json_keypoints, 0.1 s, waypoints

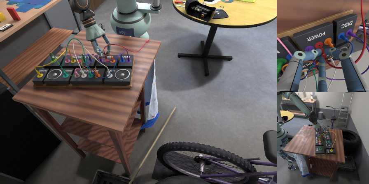R 538 75 952, 24 39 -89, 45 77 45, 6, tips 0 -12 145, 11 6 145, -8 2 145. Base. Camera 1146 456 1478, -60 -21 -77, -27 96 -5
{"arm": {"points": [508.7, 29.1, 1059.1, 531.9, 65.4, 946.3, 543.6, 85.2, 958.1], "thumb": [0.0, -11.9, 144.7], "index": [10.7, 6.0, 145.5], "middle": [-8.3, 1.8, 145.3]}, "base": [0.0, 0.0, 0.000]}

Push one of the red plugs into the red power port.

{"arm": {"points": [508.7, 29.3, 1058.7, 533.1, 67.9, 947.3, 542.2, 83.2, 956.3], "thumb": [0.0, -2.4, 139.6], "index": [-5.5, -3.0, 135.3], "middle": [7.8, -4.2, 135.3]}}
